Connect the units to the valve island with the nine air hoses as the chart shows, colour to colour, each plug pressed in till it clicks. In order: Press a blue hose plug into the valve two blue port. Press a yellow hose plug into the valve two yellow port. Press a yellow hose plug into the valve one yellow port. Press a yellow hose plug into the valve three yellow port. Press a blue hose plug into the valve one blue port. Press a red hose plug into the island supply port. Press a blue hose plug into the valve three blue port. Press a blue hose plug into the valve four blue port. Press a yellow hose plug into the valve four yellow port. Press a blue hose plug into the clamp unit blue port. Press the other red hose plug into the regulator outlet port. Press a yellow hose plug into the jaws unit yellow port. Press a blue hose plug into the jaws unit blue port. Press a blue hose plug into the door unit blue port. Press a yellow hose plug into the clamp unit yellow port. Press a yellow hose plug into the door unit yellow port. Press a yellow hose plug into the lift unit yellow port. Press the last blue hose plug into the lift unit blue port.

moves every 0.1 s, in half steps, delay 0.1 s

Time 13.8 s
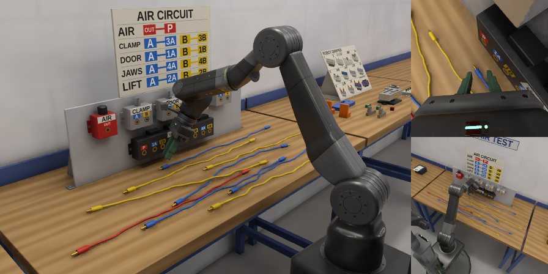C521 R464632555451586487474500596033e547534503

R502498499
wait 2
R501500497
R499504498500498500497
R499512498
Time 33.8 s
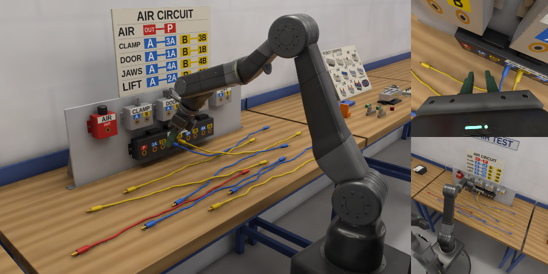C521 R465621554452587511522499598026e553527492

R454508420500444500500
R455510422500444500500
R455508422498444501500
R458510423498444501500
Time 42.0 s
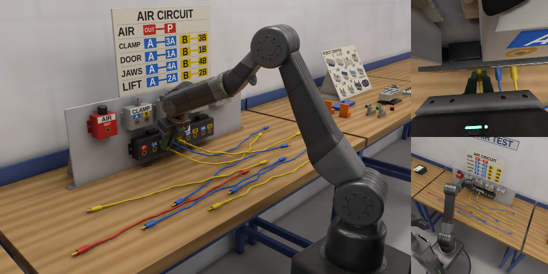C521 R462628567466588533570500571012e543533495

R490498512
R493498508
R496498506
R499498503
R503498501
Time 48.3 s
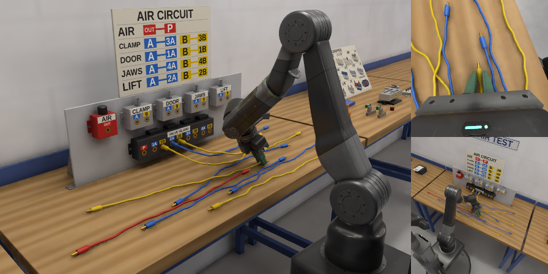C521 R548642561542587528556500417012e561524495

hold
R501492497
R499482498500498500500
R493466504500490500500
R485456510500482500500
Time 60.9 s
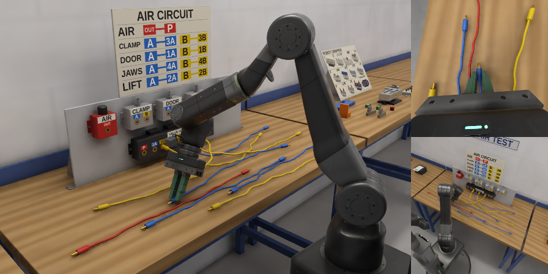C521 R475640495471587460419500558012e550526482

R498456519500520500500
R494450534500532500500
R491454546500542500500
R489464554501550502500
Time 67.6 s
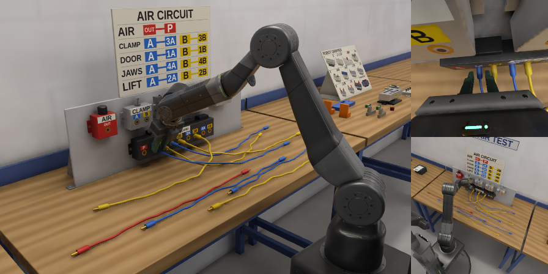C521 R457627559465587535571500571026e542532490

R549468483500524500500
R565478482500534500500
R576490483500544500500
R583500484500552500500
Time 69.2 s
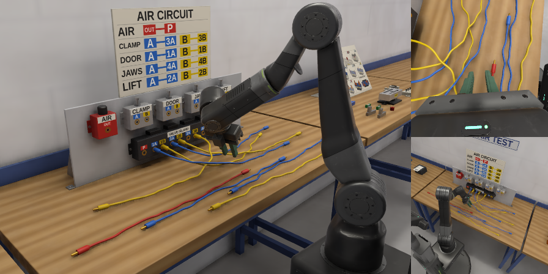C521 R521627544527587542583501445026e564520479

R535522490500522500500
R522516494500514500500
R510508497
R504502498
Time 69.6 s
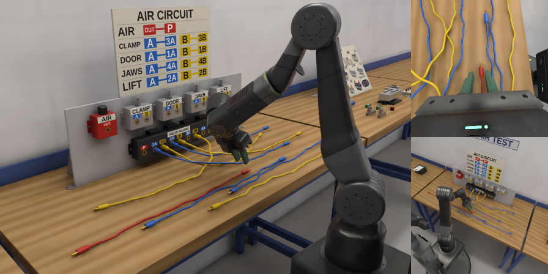C521 R529632542535587536571500430026e563520480

hold
hold
hold
R503504501
R503510501
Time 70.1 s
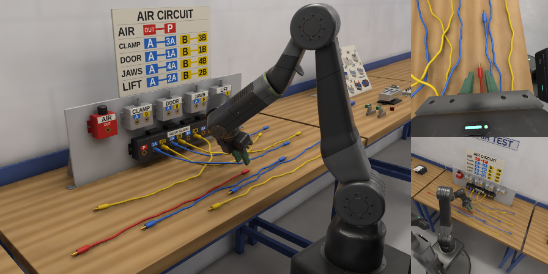C521 R529632542535587536571500430026e563520480

R504520503
R506528504500502500500
R507532505
R508532503
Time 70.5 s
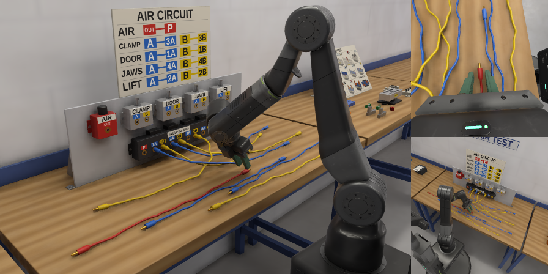C521 R530637542536587535570500429026e561521482

R505524502
R503514501500500500474
R503506501
hold
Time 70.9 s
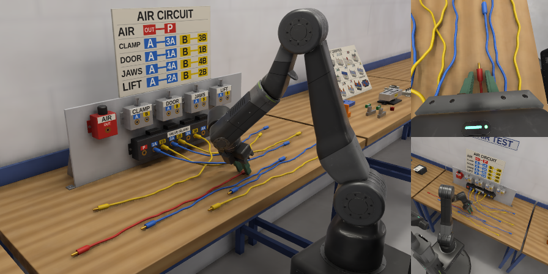C521 R531642543536586535570500429026e557523484

hold
hold
R502498499
R502496499
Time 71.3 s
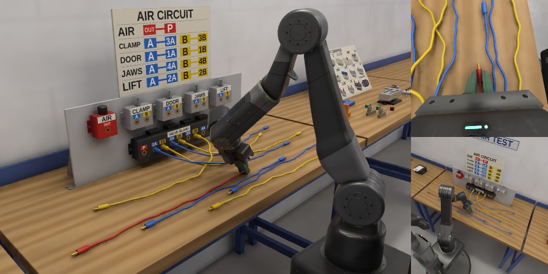C521 R531642543536587535570500429012e557523484

R502490499
R497482499501498502500
R485464501501490502500
R470450501500480500500
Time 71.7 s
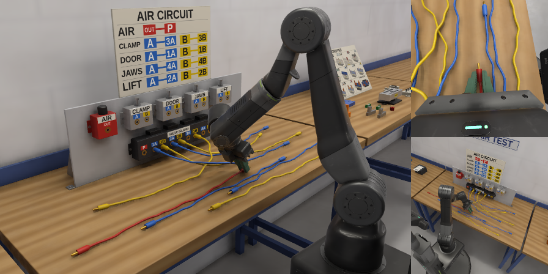C521 R530639543535587536571500430012e559522483

R449444500500466500500
R433452499500456500500
R420464501500450500500
R414480502500446500500
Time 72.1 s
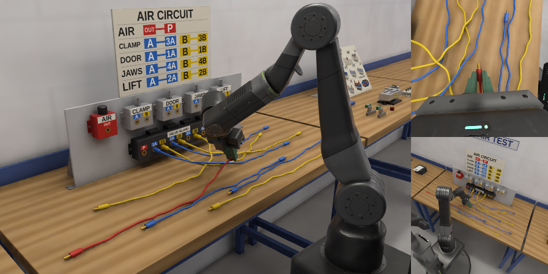C521 R518628543524587544587500451012e563520479

R411488501500444500500
R411490499500442500500
R412492498501444502500
R412490498499444503500
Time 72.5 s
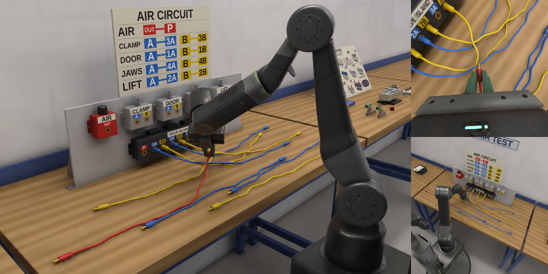C521 R499626543505586550600499491012e560521478

R413492496498444501500
R413492496500444500500
R413492496501444502500
R413492496499444503500
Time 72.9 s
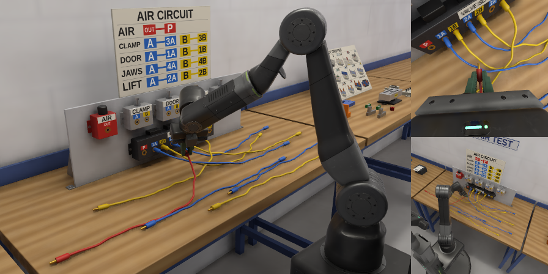C521 R480624543485587548595499532012e556523478

R416498496498446501500
R420504501500452500500
R429512510501462502500
R443516519501474502500
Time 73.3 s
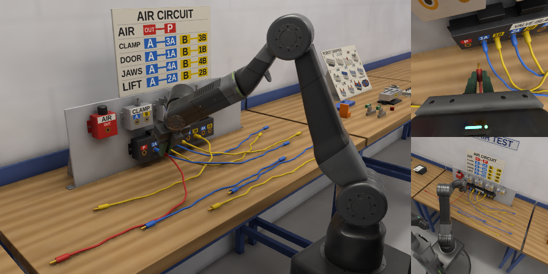C521 R460625543467587537575500566012e547527482

R459516525500486500500
R471512523
R484506517
R494502510
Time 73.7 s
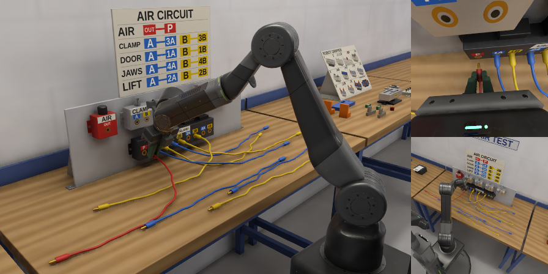C521 R453628547465587535570499571012e542531485

R498498505
hold
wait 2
R500498500
R497496504
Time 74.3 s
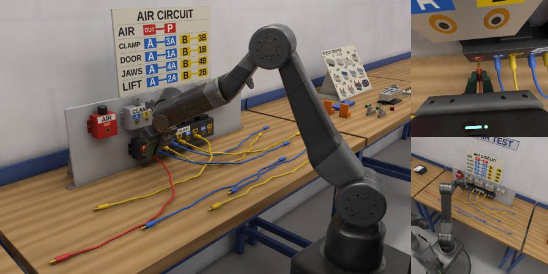C521 R452628548465587535570500571012e540532486

R495498507498500501500
R495498509
R495498509
R495498507
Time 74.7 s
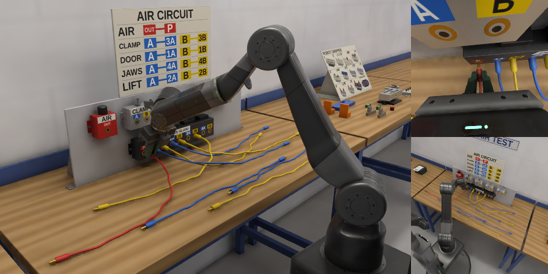C521 R450628550465587535570500571012e539533487

R495498507
R493498508
R491498509
R490498512
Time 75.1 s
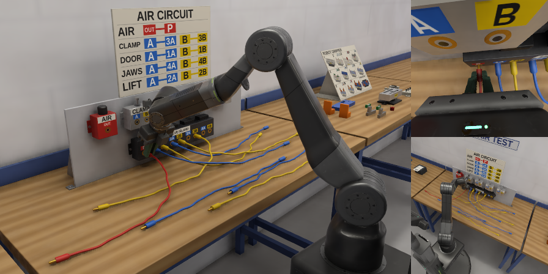C521 R449628551465587534571500571012e538534487

R492498511
R488498512
R486498513
R484498517
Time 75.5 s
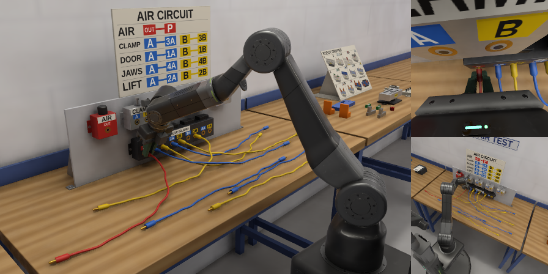C521 R448628552466588534571500571012e537535488

R486498516
R488498512
R490498512
R493498508
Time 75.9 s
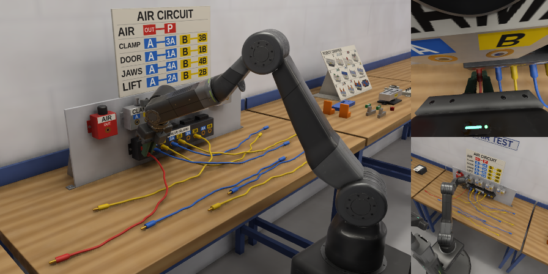C521 R448628552466588534571500571012e536535489

R495498504
R499498503
R500498500
R504498498
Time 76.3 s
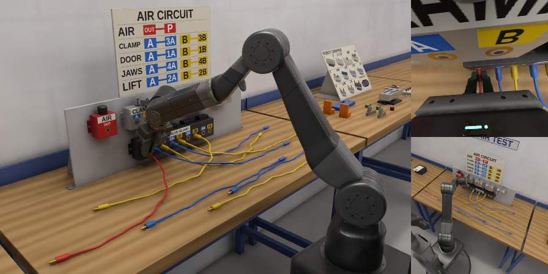C521 R448628552465587534571500571012e537535488

R505498497
hold
hold
hold
R504498498499500498514
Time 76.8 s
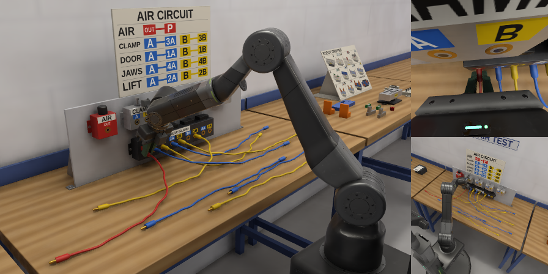C521 R448628552464587535570500571012e537534488

hold
R502498499500500500500
hold
R504496498
R506496495
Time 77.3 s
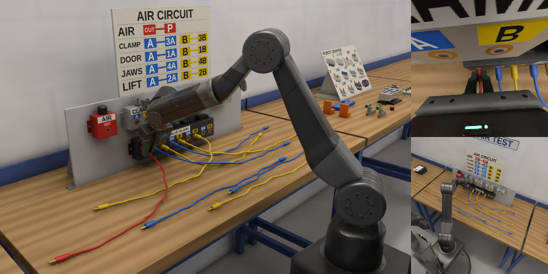C521 R448628552465587535570500571012e537535488

R508492494
R509486496
R520476495500504500500
R537468493500510500500
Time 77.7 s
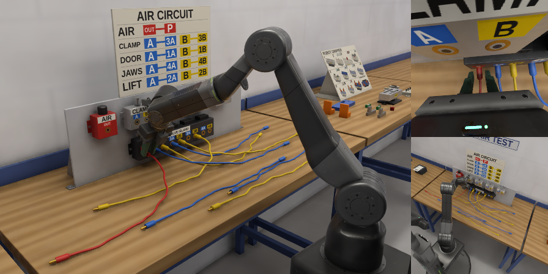C521 R449627551465587535570500571026e538534487

R561468497500520500500
R585476505500530500500
R610488515500540500500
R626496521500546500500
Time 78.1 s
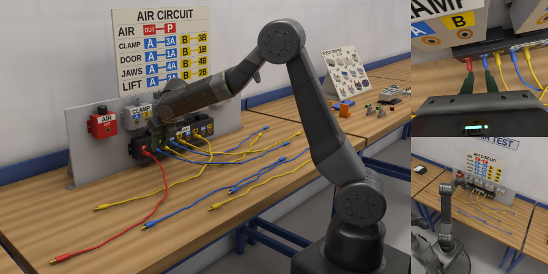C521 R461621551470587539580500560026e547528484

R631502523500550500500
R632506525500552500500
R634508524502554499500
R636506523501554497500
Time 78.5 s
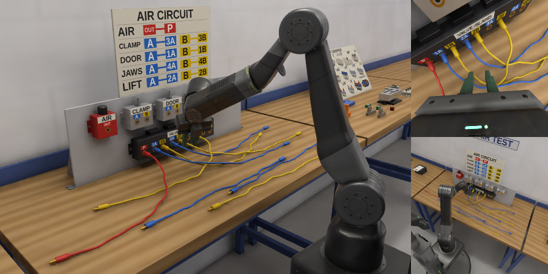C521 R487622556485587547596501529026e559522483

R635506521499552498500
R633506522500552500500
R635508521502554499500
R634508519501554497500
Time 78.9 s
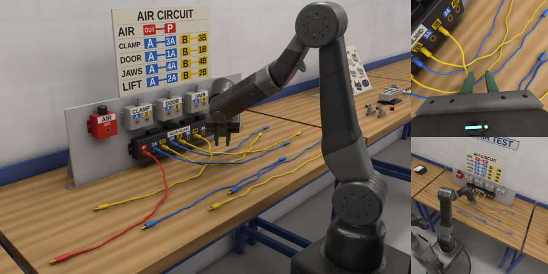C521 R516623561504587549600501490026e568519482

R632508520499552498500
R630508519500552500500
R621514516500548500500
R609520514499542498500
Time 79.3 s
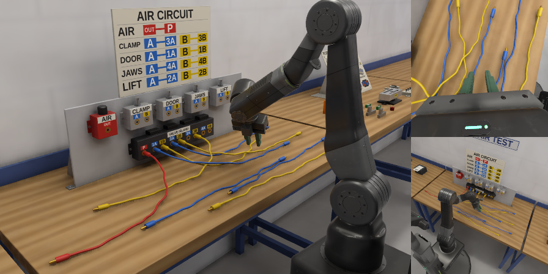C521 R544625565523587544588501453026e575518483

R585524510501534497500
R562526508501526497500
R536520505500516500500
R519514502500508500500
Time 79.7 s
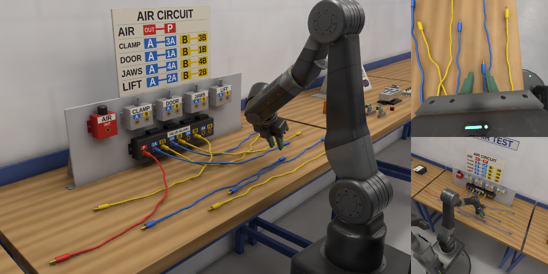C521 R563630568534587537574500432026e577518487

R509506500
hold
hold
hold
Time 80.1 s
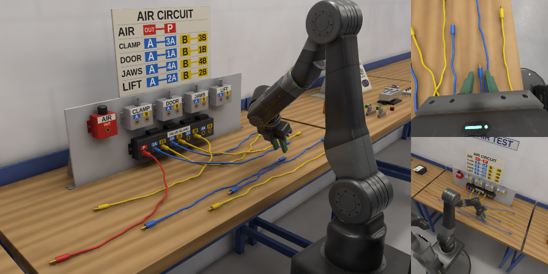C521 R565632568535587536571500430026e576519489

hold
hold
R499500498
hold
R499500498
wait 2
R503508501500500500493
R506516504
R509526505500502500500
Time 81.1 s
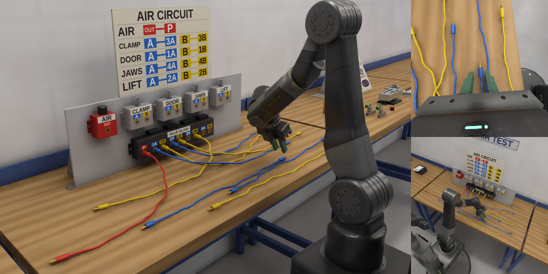C521 R565633568535587536571500430026e576519489

R509532505
R506528504
R503518501
R496508502
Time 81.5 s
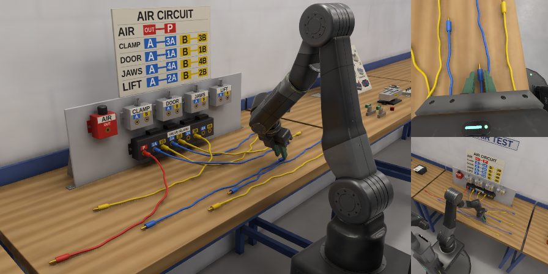C521 R566639569535587535570500429019e573521494

R495502504
R494502505
R494506505
R495508504
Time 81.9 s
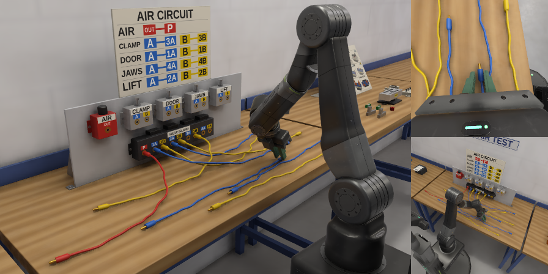C521 R565640570535587535571500429019e572521495

R498506501
R502502499
hold
hold
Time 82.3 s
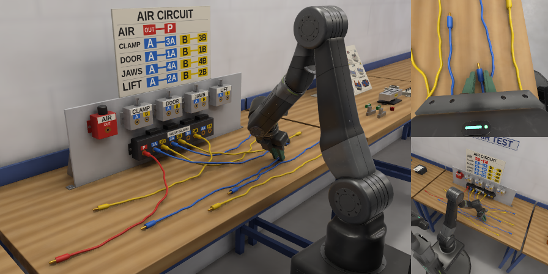C521 R565642571535587535571500429019e571522497

R499500498500500500481
hold
hold
R502498499
hold
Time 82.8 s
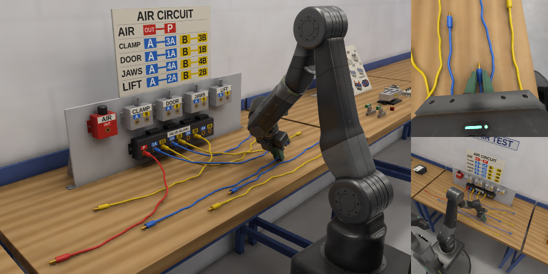C521 R565642571535587535571500429012e571522497

hold
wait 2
R499490498
R497480499500498500500
R487464500500490500500
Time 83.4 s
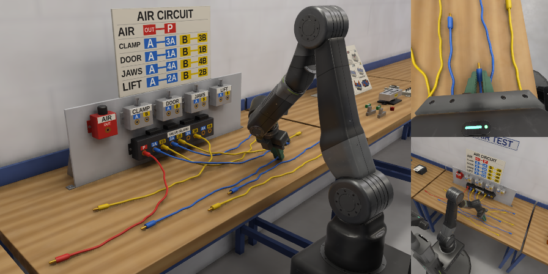C521 R564640571535587535571500430012e572521496

R470450503500480500500
R450444507500468500500
R433450508500456500500
R422464509500448500500
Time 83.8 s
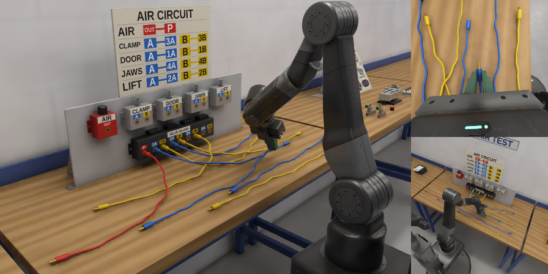C521 R557630572528587541582500443012e574519490

R418480509500446500500
R414488511501444502500
R413490509501444502500
R412490507501444502500
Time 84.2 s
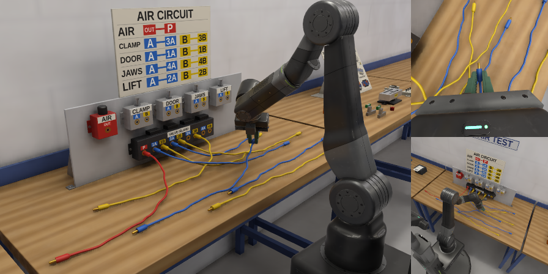C521 R539626574510587549598500481012e574519487

R414490506500444500500
R414490506498444501500
R414490506498442501500
R416490505500442500500
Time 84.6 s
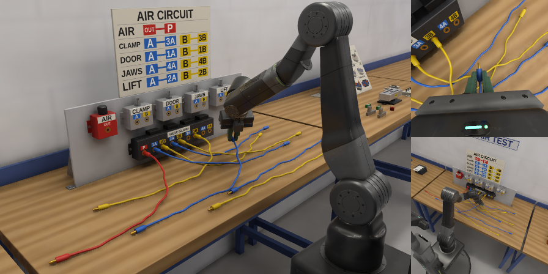C521 R517624576487587548596500527012e570520488

R416492505501444502500
R418498505501448502500
R422506509500452500500
R432516515500462500500
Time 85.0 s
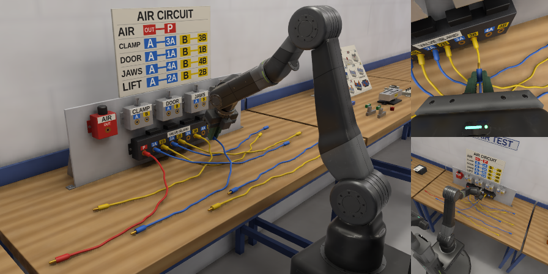C521 R502624577471587541581500558012e566522491

R443520521500474500500
R459518525500486500500
R471514523
R484506517
